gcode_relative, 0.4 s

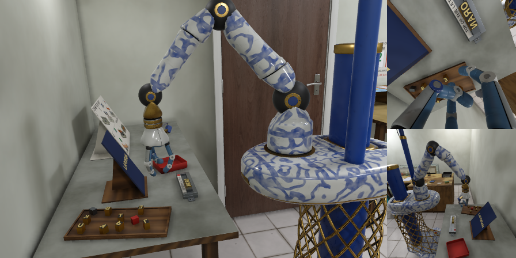R 488 -91 133, -1 -1 -100, -39 92 0, 36, tips 0 28 103, 21 12 147, -21 12 147. Base. Camera 536 836 523, -18 -95 -27, -98 20 -5

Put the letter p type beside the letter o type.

G91 G1 X75.5 Y71.3 Z-14.3 A-0.1 B0.1 C16.3 S35.7
